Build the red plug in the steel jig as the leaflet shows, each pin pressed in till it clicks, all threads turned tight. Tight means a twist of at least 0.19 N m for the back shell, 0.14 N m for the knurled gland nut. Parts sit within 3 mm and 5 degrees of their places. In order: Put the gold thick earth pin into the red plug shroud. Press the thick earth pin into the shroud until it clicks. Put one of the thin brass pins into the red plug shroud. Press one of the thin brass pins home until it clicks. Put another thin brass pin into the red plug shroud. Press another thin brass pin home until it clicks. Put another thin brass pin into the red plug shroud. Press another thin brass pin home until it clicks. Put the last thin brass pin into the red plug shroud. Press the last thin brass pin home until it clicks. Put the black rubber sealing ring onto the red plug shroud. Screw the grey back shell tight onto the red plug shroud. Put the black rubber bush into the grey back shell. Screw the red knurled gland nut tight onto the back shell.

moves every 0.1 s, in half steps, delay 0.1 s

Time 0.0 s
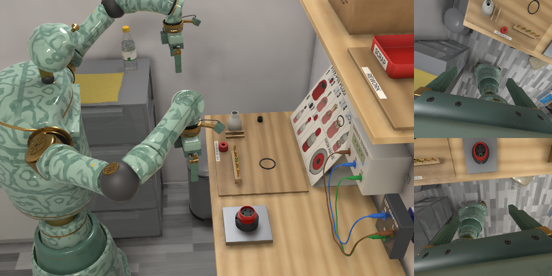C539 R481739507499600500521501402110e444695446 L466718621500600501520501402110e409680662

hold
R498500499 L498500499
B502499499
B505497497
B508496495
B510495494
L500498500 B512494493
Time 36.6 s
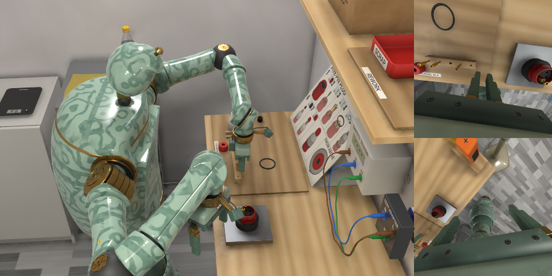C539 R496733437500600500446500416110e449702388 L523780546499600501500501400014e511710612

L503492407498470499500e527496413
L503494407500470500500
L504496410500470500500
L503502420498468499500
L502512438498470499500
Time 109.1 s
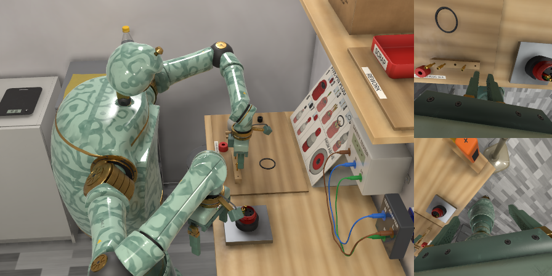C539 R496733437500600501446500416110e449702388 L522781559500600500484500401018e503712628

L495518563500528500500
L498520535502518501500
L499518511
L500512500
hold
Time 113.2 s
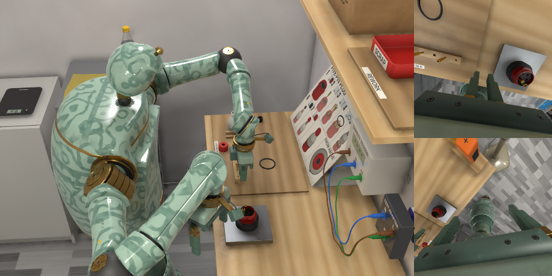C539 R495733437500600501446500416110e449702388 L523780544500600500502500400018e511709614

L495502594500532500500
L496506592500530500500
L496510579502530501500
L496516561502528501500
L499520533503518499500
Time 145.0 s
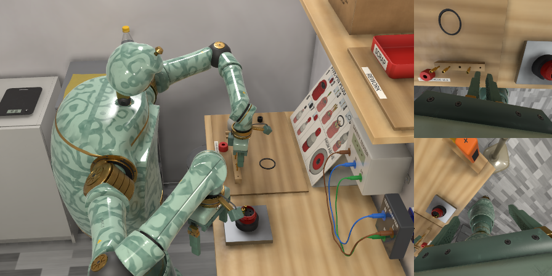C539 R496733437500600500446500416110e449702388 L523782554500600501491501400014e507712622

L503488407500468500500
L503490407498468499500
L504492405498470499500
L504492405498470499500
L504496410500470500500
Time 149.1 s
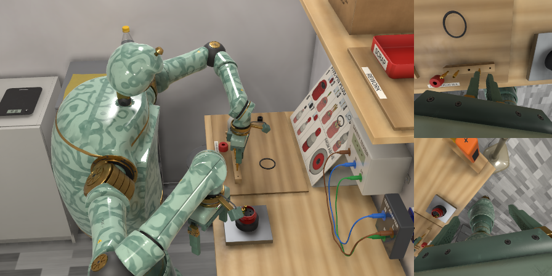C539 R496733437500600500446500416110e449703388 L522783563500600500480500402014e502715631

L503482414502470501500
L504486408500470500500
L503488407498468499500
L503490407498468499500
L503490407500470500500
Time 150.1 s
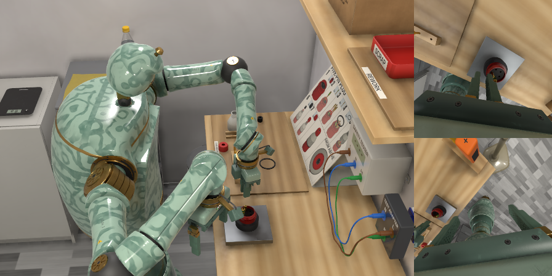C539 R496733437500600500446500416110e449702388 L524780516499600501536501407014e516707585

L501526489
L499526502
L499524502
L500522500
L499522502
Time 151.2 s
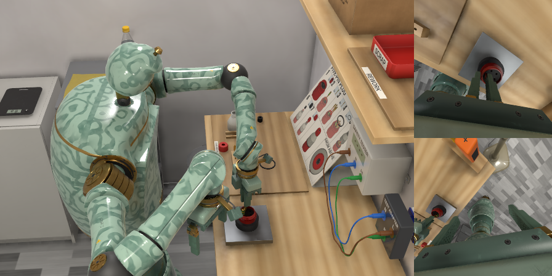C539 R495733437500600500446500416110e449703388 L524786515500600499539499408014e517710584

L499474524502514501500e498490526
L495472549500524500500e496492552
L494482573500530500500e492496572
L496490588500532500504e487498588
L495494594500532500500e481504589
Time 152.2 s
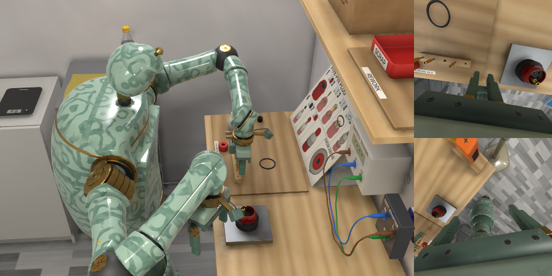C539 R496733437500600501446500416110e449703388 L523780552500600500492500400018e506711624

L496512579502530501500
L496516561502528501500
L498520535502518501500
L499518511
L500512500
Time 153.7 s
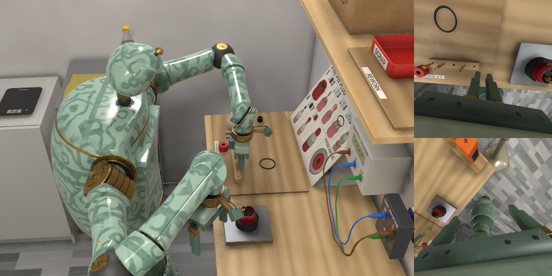C539 R496733437500600500446500416110e449702388 L523781549500600501497501400014e509710617

L504490405498470499500
L503490407498470499500
L503492407498470499500
L504496410498470499500
L504504421498470499500
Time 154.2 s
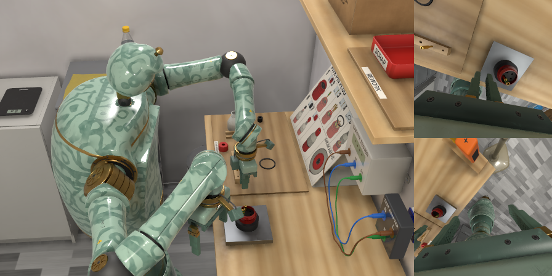C539 R496733437500600500446500416110e449702388 L524779523500600500526501403014e516706593

L503512437500472500500
L502520465500482500500e503518468
L500526491
L499526502
L499524502498500499500
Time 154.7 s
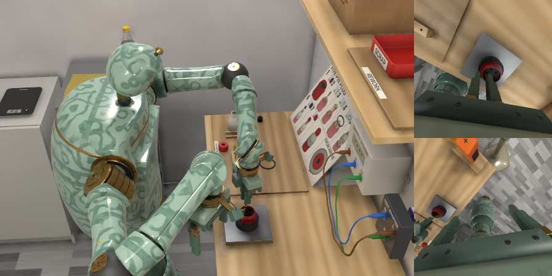C539 R496733437500600500446500416110e449702388 L524785515500600501539501408014e517710583

L500522500
L499522502
hold
L499524502
hold
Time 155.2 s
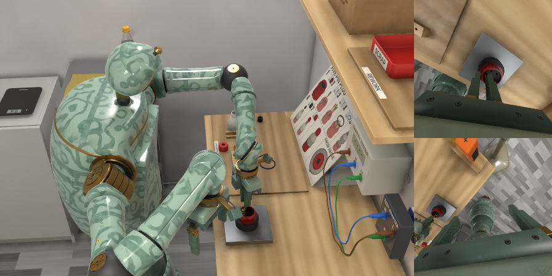C539 R495733437500600500446500416110e449702388 L525786515501600499539499408013e517711584

hold
L499504502
L499486506504502502500
L499474524502514501500
L495472549500526500500
L494482573500530500500
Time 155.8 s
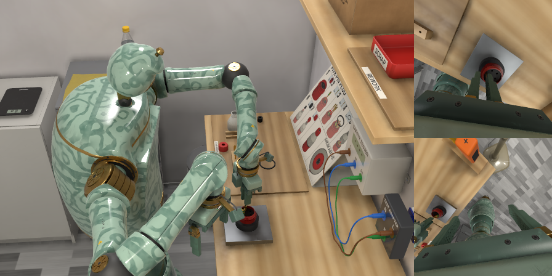C539 R496733437500600501446500416110e449702388 L524782518500600500533500405014e517709590

L496490588500530500504
L496494595500530500500
L496496597502532501500
L494498596502532501500
L495500594500532500500
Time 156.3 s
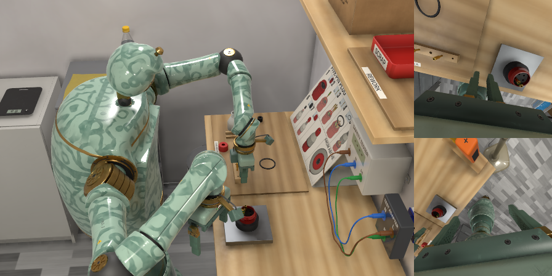C539 R496733437500600501446500416110e449702388 L523780542500600500504500400018e511709614

L495502594500530500500
L496504592502530501500
L495510580502532501500
L495518563502530501500
L498520535500518500500
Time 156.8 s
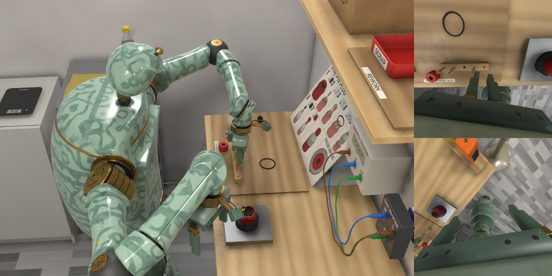C539 R495733437500600501446500416110e449702388 L522782565500600500475499403018e499714634

L501518512
L500512500
L498506499
hold
hold
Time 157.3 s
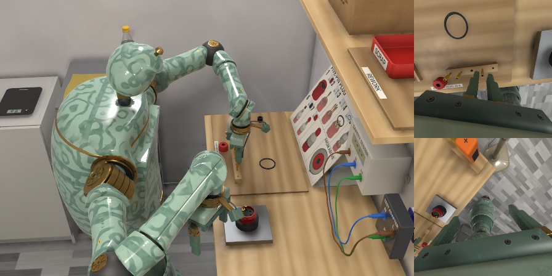C539 R496733437500600500446500416110e449702388 L522786568500600500470500405018e498716635

L500500500
hold
L500498496500498500496
L500488478500486500500
L501478454502476501500
L502478429502470501500
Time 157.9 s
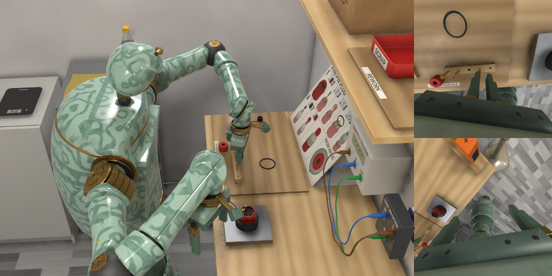C539 R495733437500600500446500416110e449702388 L522783563500600500479500402014e502713630

L504482412500468500500
L505486406501470498500e546486415
L503488407500470500500
L503490407498470499500
L503490407498470499500
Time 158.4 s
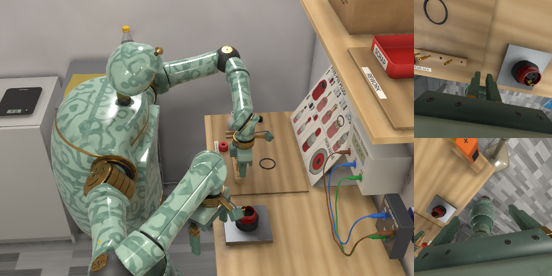C539 R496733437500600500446500416110e449702388 L523780538500600501509501400014e513709608

L503492407498470499500
L504496410500470500500
L504504421500468500500
L502512438498470499500
L502520465498482499500
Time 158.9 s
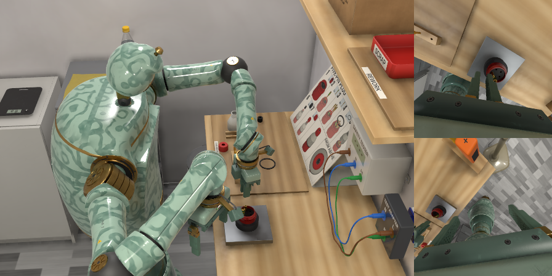C539 R496733437500600500446500416110e449702388 L524780516499600501537501407014e516706585

L501526489
L500526500
L499524502
L499522502
L499522502
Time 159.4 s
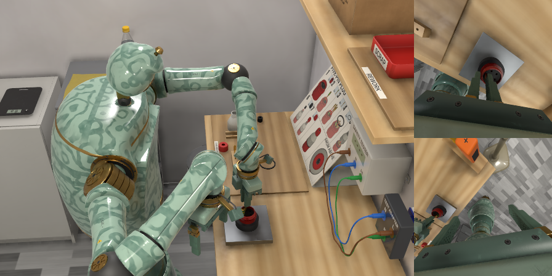C539 R495733437500600500446500416110e449702388 L525786515500600500539500408014e517710583

L499524502
hold
hold
hold
L499504502
L499486506502502501500
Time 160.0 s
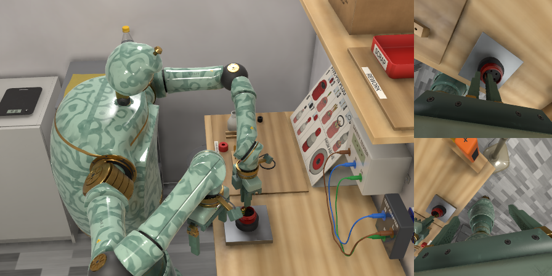C539 R495733437500600500446500416110e449702388 L525786515500600499539499408014e517710584

L498476526502514501500
L495472549500526500500e497492550
L494480573500530500500e493500575
L496490588500530500504
L496494592500530500500
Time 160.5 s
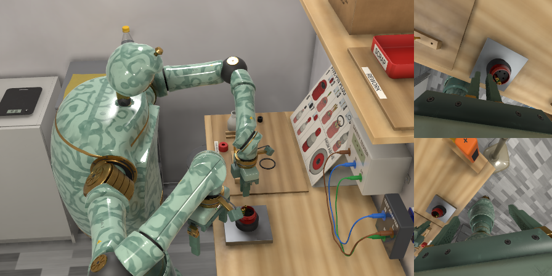C539 R495733437500600501446500416110e449702388 L524781527500600499522500402014e515709599

L495498594502532501500
L494498596502532501500
L496500597500530500500
L496502595500530500500
L496504592503530499500
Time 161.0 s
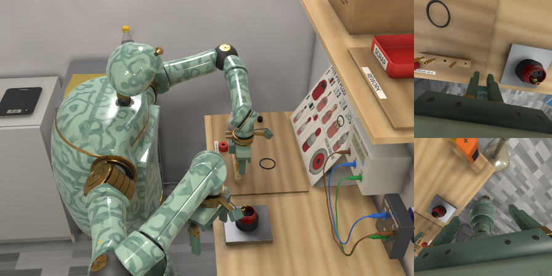C539 R496733437500600501446500416110e449702388 L523781552500600499493499400018e506711624

L496512579503532499500
L496518561502530501500
L498520535502518501500
L498518513
L499512502500500500500
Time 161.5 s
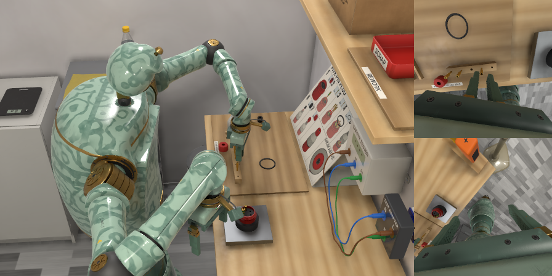C539 R496733437500600500446500416110e449702388 L522784568500600500470500405018e499715635

L500506500
hold
hold
hold
L499488475500486500496
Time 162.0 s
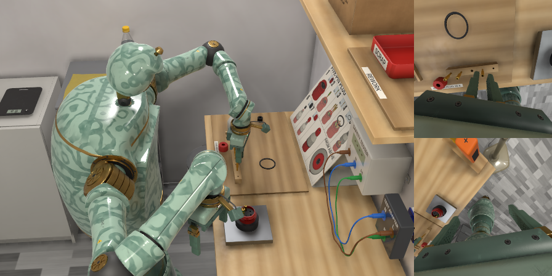C539 R496733437500600500446500416110e449702388 L522786568500600500470500404018e498716635

L501478449500474500500
L503478428500470500500
L503482414500470500500
L504486408500468500500
L503488407500468500500
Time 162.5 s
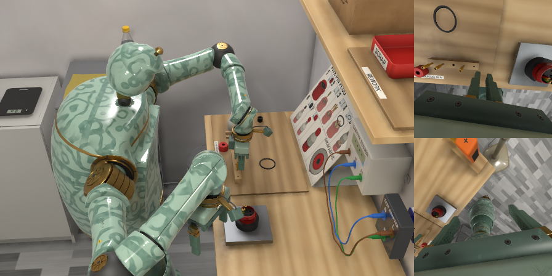C539 R496733437500600500446500416110e449702388 L523781549500600500497500400014e509710617

L503490407500470500500
L503490407500470500500e527492413
L504492405498470499500
L504496408498470499500
L503504420498470499500
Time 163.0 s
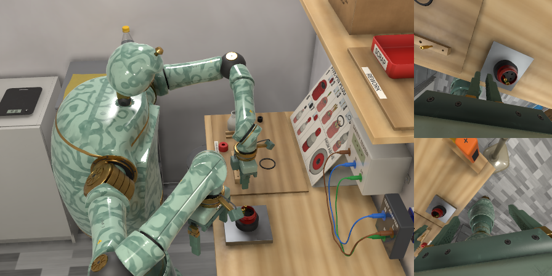C539 R496733437500600500446500416110e449702388 L524779523500600501526501403014e516707593

L502512438498472499500
L501520467498482499500
L500526491
L500526500
L501524503
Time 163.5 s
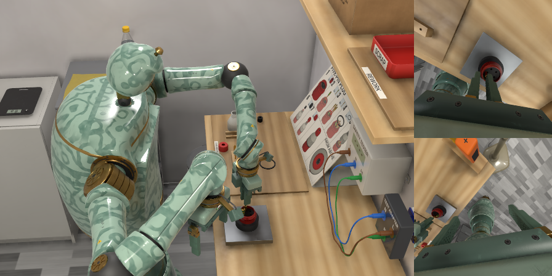C539 R496733437500600500446500416110e449702388 L524785515500600500539500408014e517710584

L499522502
L499522502
L499524502
hold
hold
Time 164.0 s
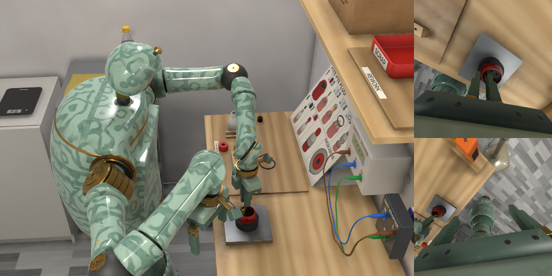C539 R495733437500600500446500416110e449702388 L525786515501600499539498408013e517711584

L499524502504500502500
hold
L499520502
L499504502
L499486506504502502500
L498474526502514501500
L495472549500524500500
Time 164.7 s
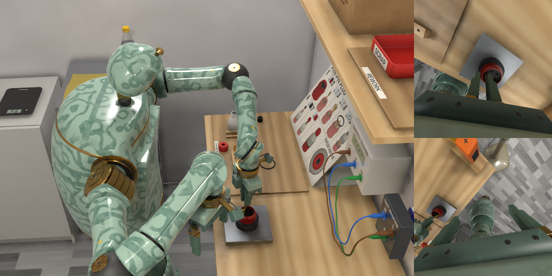C539 R496733437500600501446500416110e449703388 L525783517500600500535500406014e517709586

L494482573500530500500
L496490588500532500504
L495496594500532500500
L495498594500530500500
L495498594502530501500
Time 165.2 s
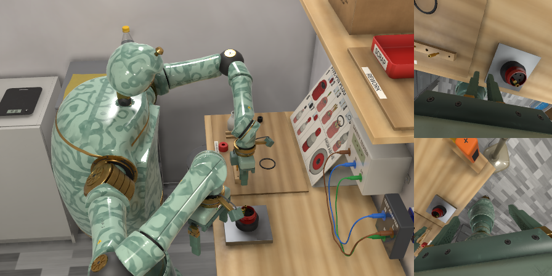C539 R496733437500600501446500416110e449702388 L523780539500600499507499400018e512709609

L494500596502532501500e462516591
L496502597502532501500
L496504592500530500500
L496512579500530500500
L496518561502530501500
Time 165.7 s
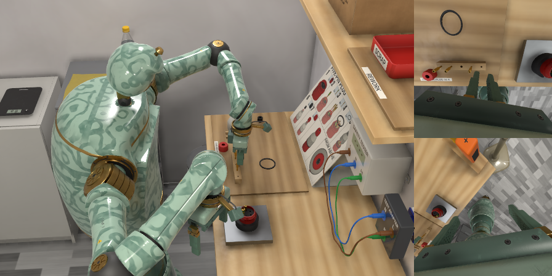C539 R495733437500600501446500416110e449702388 L522782564500600499478499402018e501713632

L498520535503518499500
L498518513
L500512500500500500500
L501506498
L500502500
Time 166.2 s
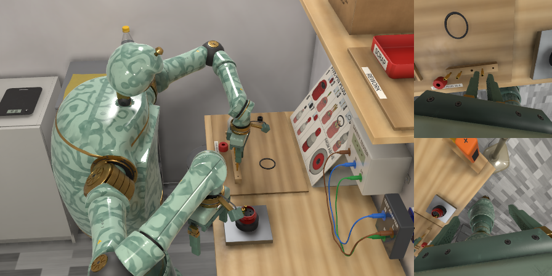C539 R496733437500600500446500416110e449702388 L522786568500600500470500404018e498716635

hold
hold
L498488477500488500496
L500478451500474500500
L503478428502468501500
L503482414500470500500
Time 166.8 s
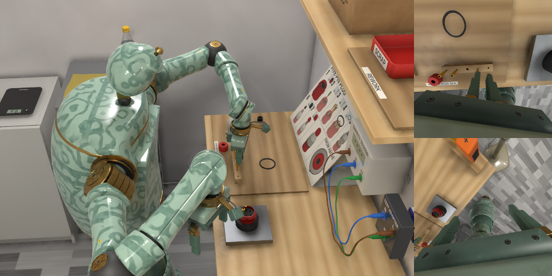C539 R496733437500600500446500416110e449702388 L522783561500600500483500402014e504713627

L504486408500470500500
L503488407500470500500
L504490405500468500500
L504490405498468499500
L504492405498470499500
